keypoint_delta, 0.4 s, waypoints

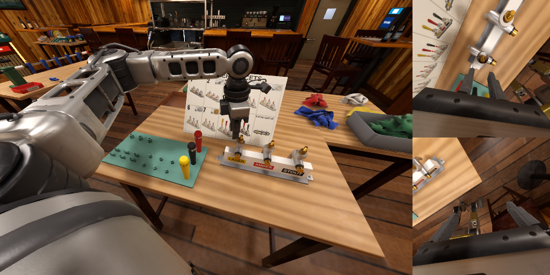R 423 144 35, 0 100 0, 82 0 -57, 110. L 93 291 352, 9 100 0, 3 0 -100, 31. Base. Head 34 42. Camera 455, 0 67 74, 100 0 0

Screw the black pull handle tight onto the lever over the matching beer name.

R500500500 L474493494516500509469500506 B500500500 E499500
